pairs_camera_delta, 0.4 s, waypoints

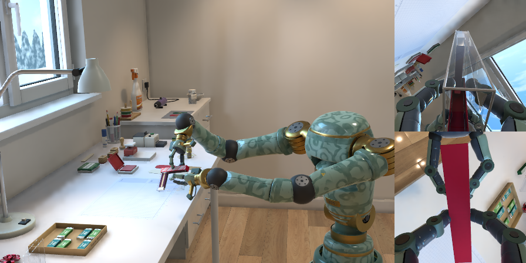R -73 120 1629, -18 87 -45, -57 -47 -68, 11, tips 0 -11 96, 0 10 96. L -76 158 1606, -80 8 60, -56 -47 -68, 8, tips 0 10 95, 0 -9 96. Camera 636, -3 -98 -22

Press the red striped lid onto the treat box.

R: position x=-1 y=+7 z=-4 rotation rx=+0.7 ry=+0.7 rz=+0.6 grip=-11 thumb thumb_x=+0 thumb_y=+11 thumb_z=-5 index index_x=+0 index_y=-17 index_z=-9 | L: position x=+0 y=+0 z=+0 rotation rx=+0.1 ry=-0.1 rz=+0.0 grip=-8 thumb thumb_x=+0 thumb_y=-20 thumb_z=-12 index index_x=+0 index_y=+30 index_z=-22
